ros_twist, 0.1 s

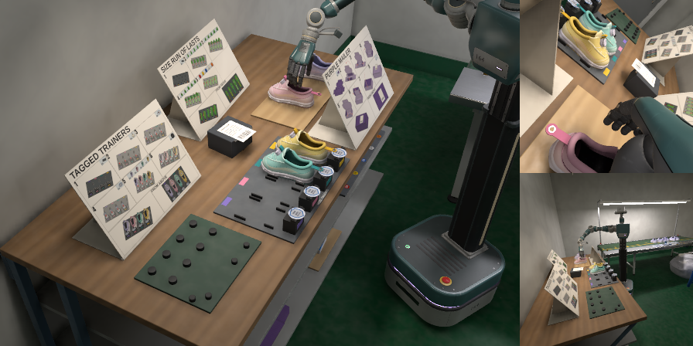R 407 -543 940, 1 -2 -100, 86 50 0, 74, tips 15 3 124, 21 91 126, 4 92 126, -13 92 122, -28 93 108. Base. Camera 1586 1009 2115, -41 -64 -65, -85 53 0

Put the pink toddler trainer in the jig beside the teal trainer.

twist: {linear: {x: 0.041, y: -0.051, z: -0.090}, angular: {x: -0.50, y: -0.29, z: 0.01}}
gripper: {position: 0.074}
thumb: {thumb_x: 0.000, thumb_y: 0.000, thumb_z: 0.000}
index: {index_x: 0.000, index_y: 0.000, index_z: 0.000}
middle: {middle_x: 0.000, middle_y: 0.000, middle_z: 0.000}
ring: {ring_x: 0.000, ring_y: 0.000, ring_z: 0.000}
little: {little_x: 0.000, little_y: 0.000, little_z: 0.000}
cmd_vel: {linear: {x: 0.000, y: 0.000}, angular: {z: 0.00}}
